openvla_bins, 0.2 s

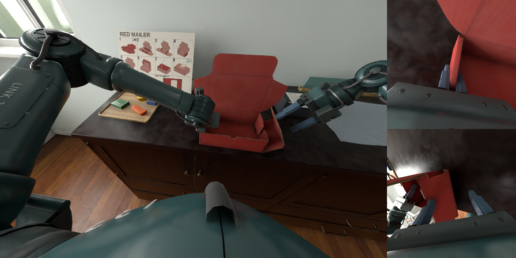R 331 -23 456, -57 50 65, 81 49 33, 79. L 40 -20 533, 10 13 99, 99 12 -12, 9. Base. Head 9 46. Camera 393, 0 -70 -72

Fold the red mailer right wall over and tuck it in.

102 131 135 131 114 143 189 128 128 128 128 128 128 0 128 128 128 128 128
